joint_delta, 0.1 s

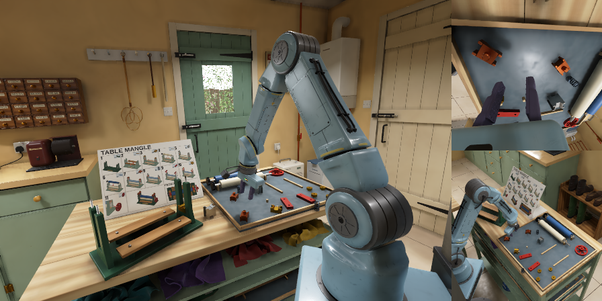R joints 46 28 9 124 -2 18 71, 420 -274 953, 23 -7 -97, 86 -45 24, 38. Torso joints 552. Base. Camera 144 460 1291, 41 -89 -21, -91 -41 -6

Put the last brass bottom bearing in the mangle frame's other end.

R555494510522409566356500 B500500500
